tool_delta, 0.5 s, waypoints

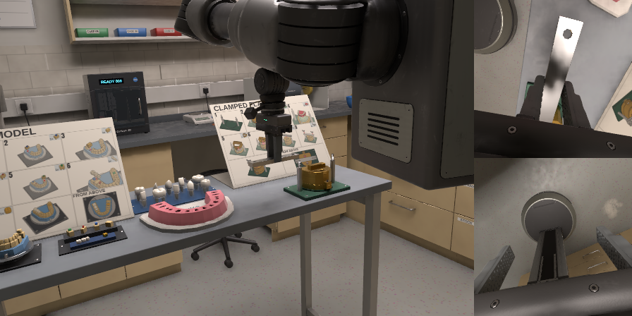R 420 40 782, 0 100 0, 98 0 21, 110. L 90 245 973, 0 100 0, -47 0 88, 24. Base. Camera 380, -1 24 97, 100 6 0

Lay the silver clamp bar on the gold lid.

R500500500500500500500 L371503495499500501476 B500500500
